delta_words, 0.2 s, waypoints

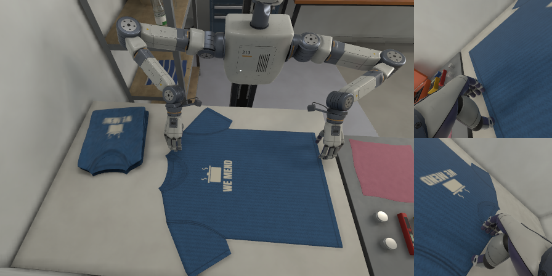R -144 804 500, 0 100 0, -7 0 -100, 62, tips 14 9 125, 21 85 126, 4 85 125, -12 86 122, -26 83 111. L 480 803 452, 0 100 0, 7 0 100, 62, tips 15 -8 125, 21 -86 126, 4 -85 125, -12 -86 122, -27 -85 110. Base. Camera 1641, -2 84 54, 100 2 0

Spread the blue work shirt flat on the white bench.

R right 0 tipaway 0t500500500i500501500m500500500r500500500l500502500 L right 0 close 1t500500500i500500500m500500500r500500500l499498499 B500500500
